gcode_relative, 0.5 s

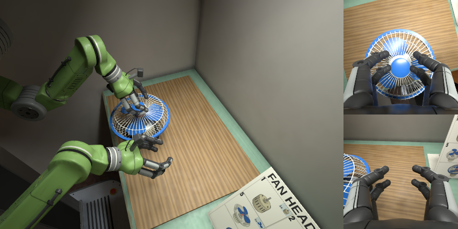R 438 -109 985, 81 9 -57, 11 -99 0, 50, tips 18 -33 147, 18 33 146, -18 33 147, -18 -33 147. L 433 108 1002, 42 -12 -90, -28 -96 0, 51, tips 19 34 146, 18 -33 146, -18 -29 146, -18 29 146. Base. Camera 375 -378 1505, 22 60 -76, 93 -36 -1

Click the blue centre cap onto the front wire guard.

T2 G91 G1 X1.0 Y-0.5 Z19.3 A0.0 B0.0 C0.0 S20.3
T2 M100 (thumb) 0.0 -17.1 0.1
T2 M100 (index) 0.0 16.4 0.0
T2 M100 (middle) 0.0 -10.0 3.8
T2 M100 (ring) 0.0 9.8 2.5
